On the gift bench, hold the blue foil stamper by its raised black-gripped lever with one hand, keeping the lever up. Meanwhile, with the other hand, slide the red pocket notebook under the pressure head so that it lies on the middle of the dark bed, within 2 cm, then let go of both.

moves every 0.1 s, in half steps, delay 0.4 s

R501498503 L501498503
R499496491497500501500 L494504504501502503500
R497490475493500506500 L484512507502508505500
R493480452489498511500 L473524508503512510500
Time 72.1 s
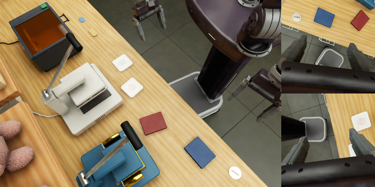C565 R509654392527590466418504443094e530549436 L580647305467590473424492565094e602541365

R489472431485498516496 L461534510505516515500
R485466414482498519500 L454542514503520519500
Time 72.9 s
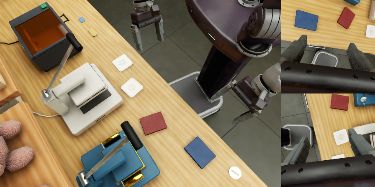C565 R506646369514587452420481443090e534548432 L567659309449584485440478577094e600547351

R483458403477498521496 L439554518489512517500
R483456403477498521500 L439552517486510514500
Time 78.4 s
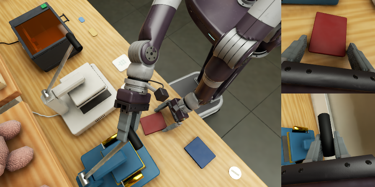C565 R488628277478547415451419468027e530589389 L516714315429566474466500594094e564608336

L501474498
L499456487500496500500
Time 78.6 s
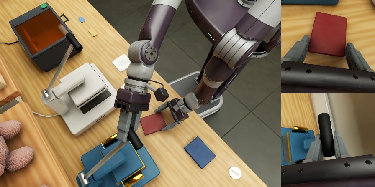C565 R488628277478547415451419468027e530589389 L516714315429566474466500594084e564608336

L496440473502492501500
L493434452502486501500
L492444430500478500500
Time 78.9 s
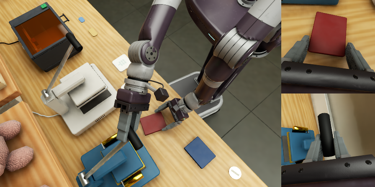C565 R488628277478547415451419468027e530588389 L516714314429566474466500594084e564607336

L485460419497476501500
L476474421497480501500
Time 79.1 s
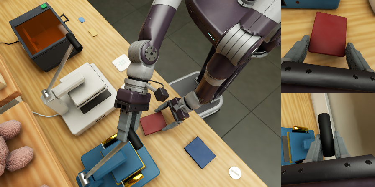C565 R488628277478547415451419468027e530589389 L516709313430566473465500594084e565603336

L468486435500484500500
R504498506 L463496453500490500500
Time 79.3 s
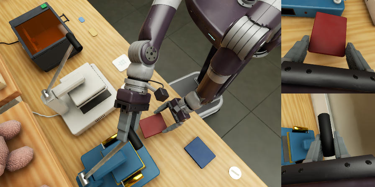C565 R488628277478547414451419468027e530589389 L515702308431566471460499592084e566597336

L464500471
L473500482
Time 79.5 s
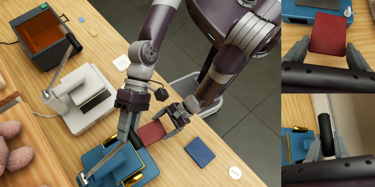C565 R488628277478547415451419468027e530589389 L514698299434566464452500588084e567594335

L486500492
L496498500
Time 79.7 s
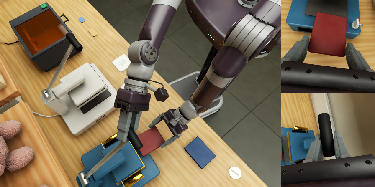C565 R488628277478547415451419468027e530588389 L510697291436566461447499585084e565594333

hold
hold
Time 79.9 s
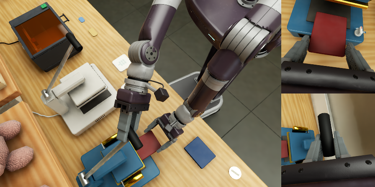C565 R488628277478547415451419468027e530588389 L506697287437566460446500584084e563596332

hold
L486500492
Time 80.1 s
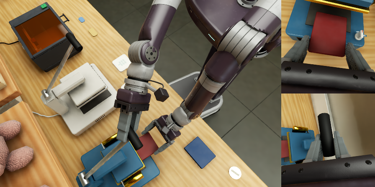C565 R488628277478547415451419468027e530588389 L504698286437566459446500584084e563597332

L469502481
R502496505 L454504471
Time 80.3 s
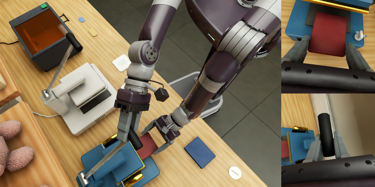C565 R488628277478547415451419468027e530588389 L504698286437566459446500584084e562597332

L443504464499498502500
L445504465
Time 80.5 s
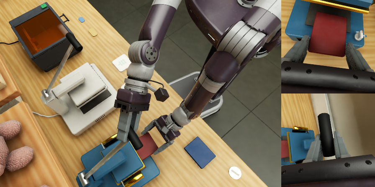C565 R488628277478547415451419468027e530588389 L504698286437566459446500584084e562597332

L454504471
L469506481
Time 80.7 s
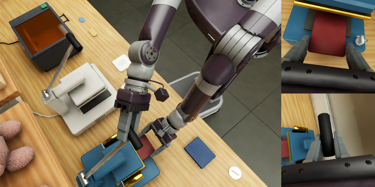C565 R488628277478547415451419468027e530588389 L499699282437566459446500584084e561599331

L483508493
L494506500
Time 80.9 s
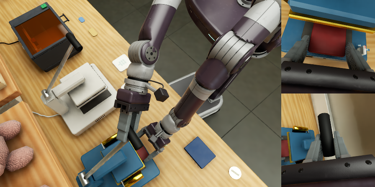C565 R488628277478547415451419468027e530588389 L493700278437566459445499584084e558602329

L499502502498500499510
L501500503
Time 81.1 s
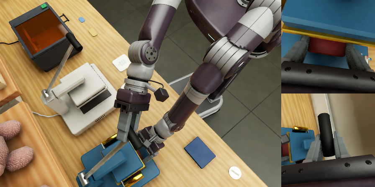C565 R488628277478547415451419468027e530588389 L488701274437566459445499584084e555606327

hold
hold
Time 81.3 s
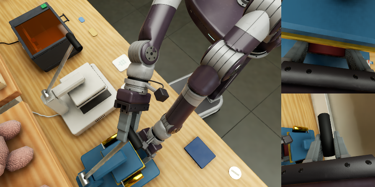C565 R488628277478547415451419468027e530588389 L487702274437566459445500584084e554608327

hold
hold
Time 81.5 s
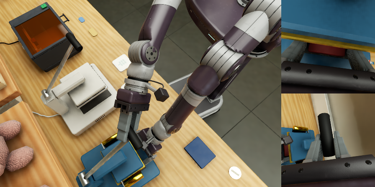C565 R488628277478547415451419468027e530588389 L486702273437566458445500584094e554609327

hold
hold
L503496503
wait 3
R504498506500500500540 L511488511
R504498506500500500540 L523476518
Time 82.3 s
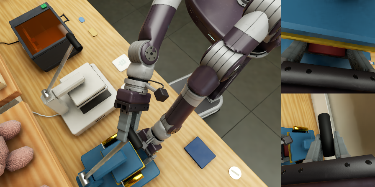C565 R488628277478547415451419468027e530588389 L487702273437566458445500584094e554609327

R504498506500500500540 L537466526
R501496507500500500514 L547462532
R505490519 L556466538
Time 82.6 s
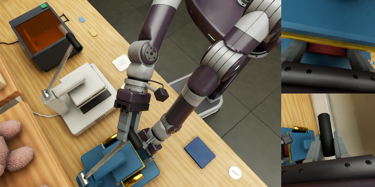C565 R488628277478547415451419468027e530588389 L487702273437566458445500584094e554609327

R509480536 L559474541
R512470555 L555482539
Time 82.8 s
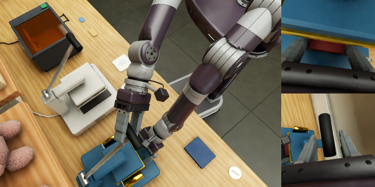C565 R488628277478547415451419468066e530588389 L489700275437566458445500584094e555606328

R516466567 L547486534
R516468567 L533490524
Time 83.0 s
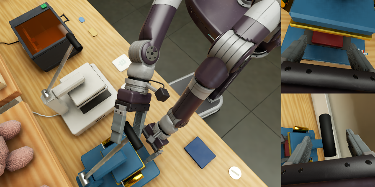C565 R488628277478547415451419468080e530588389 L494696278437565458445500584094e558600330

R515472560 L524494516
R510480545
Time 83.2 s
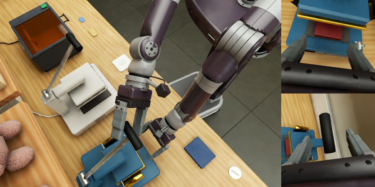C565 R489626280478547415451419468080e531582391 L500693283437565458445500584094e562595332

R507488531 L505498504
R506496517 L501498503
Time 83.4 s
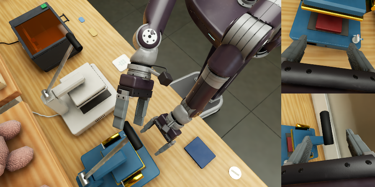C565 R491622287478547414451419468080e533574396 L505692286437565458445500584094e564592334

R503498508
hold
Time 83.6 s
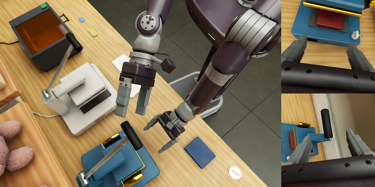C565 R492618293478547414451419468080e534568401 L508691288437565458445500584094e566591334

hold
R502498505
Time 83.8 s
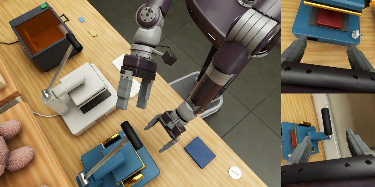C565 R493617296478547414451419468080e535565403 L508691288437566458445500584094e566591334

hold
hold
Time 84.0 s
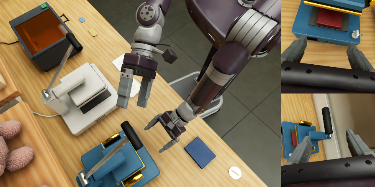C565 R493617296478547415451419468080e535564404 L508691288437566458445500584094e566591334

hold
hold
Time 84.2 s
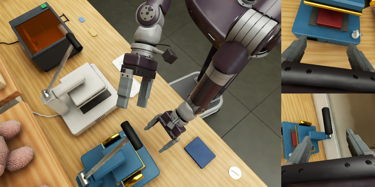C565 R493617296478547415451419468080e535564404 L508691288437566458445500584094e566591334

hold
hold
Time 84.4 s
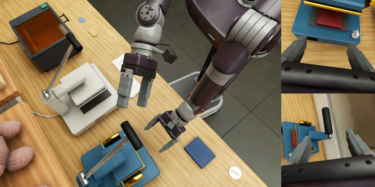C565 R493617297478547415451419468080e535564404 L508691288437566458445500584094e566591334

hold
hold
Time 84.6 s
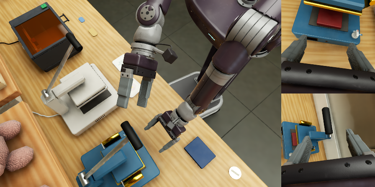C565 R493617297478547415451419468080e535564404 L508691288437566458445500584094e566591334

hold
hold
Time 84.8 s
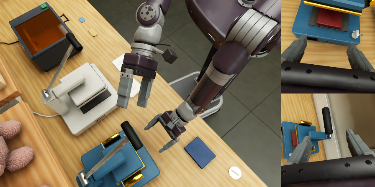C565 R493617297478547415451419468080e535564404 L508691288437566458445500584094e566591334

done
